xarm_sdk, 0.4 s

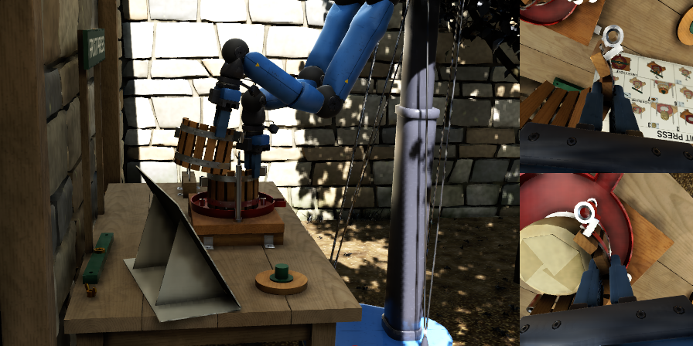R 450 184 195, -1 0 -100, -75 67 1, 15. L 561 367 351, 20 6 -98, -30 95 0, 15. Base. Camera 626 2206 642, -10 -97 -21, -100 9 2
right.set_servo_cartesian([449.9, 183.7, 194.5, 179.6, 0.0, -131.8])
right.set_gripper_position(132)
left.set_servo_cartesian([561.0, 367.2, 351.0, 179.9, 11.9, -162.4])
left.set_gripper_position(133)
base.move(0.0, 0.0, 0.0)

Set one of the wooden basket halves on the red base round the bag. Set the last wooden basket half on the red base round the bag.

right.set_servo_cartesian([450.0, 178.3, 193.9, 179.9, 0.2, -131.8])
right.set_gripper_position(1)
left.set_servo_cartesian([560.7, 366.6, 352.6, 180.2, 12.2, -162.4])
left.set_gripper_position(0)
base.move(0.1, 0.0, 0.0)
